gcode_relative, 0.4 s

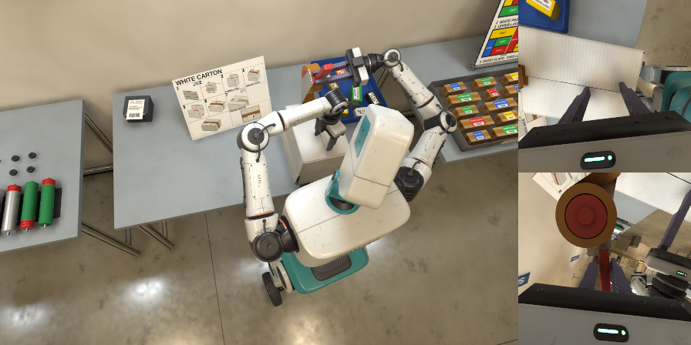R 518 -164 427, 23 95 -20, -96 19 -21, 27. L 363 -151 235, 2 -8 -100, -99 -14 -1, 70. Base. Camera -105 342 1264, 38 -18 -91, -39 -92 1

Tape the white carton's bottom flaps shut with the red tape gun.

T1 G91 G1 X-4.6 Y1.3 Z-0.3 A0.1 B-0.3 C-0.4 S0.1
